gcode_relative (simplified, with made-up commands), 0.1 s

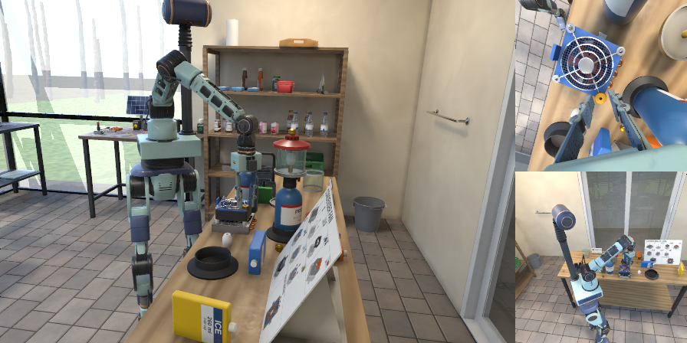R 556 221 123, 0 0 -100, -13 99 0, 35. Base. Camera 1715 -202 573, -90 36 -26, 37 93 3

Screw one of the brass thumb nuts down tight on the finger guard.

G91 G1 X0.8 Y0.1 Z0.8 A0.0 B0.0 C-6.9 S12.6
